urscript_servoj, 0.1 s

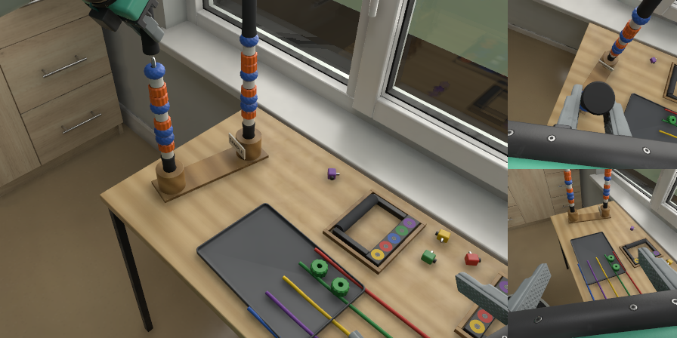R joints 30 58 5 137 -78 72 -13, 434 -220 394, 43 79 -44, 90 -40 16, 110. L joints 91 63 -63 110 -108 94 50, 618 368 387, 56 6 -83, 12 -99 1, 26. Torso joints 459. Base. Camera 160 -249 817, 54 45 -71, 65 -76 1
servoj([0.5272, 1.0111, 0.0920, 2.3957, -1.3656, 1.2650, -0.2185]) # right
rq_move(0) # right
servoj([1.5822, 1.0968, -1.1078, 1.9264, -1.8796, 1.6383, 0.8687]) # left
rq_move(195) # left
set_torso([0.459])
set_base([0.000, 0.000, 0.0000])

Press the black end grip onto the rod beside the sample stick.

servoj([1.5673, 1.1041, -1.1111, 1.9367, -1.8877, 1.6249, 0.8740]) # left
rq_move(255) # left
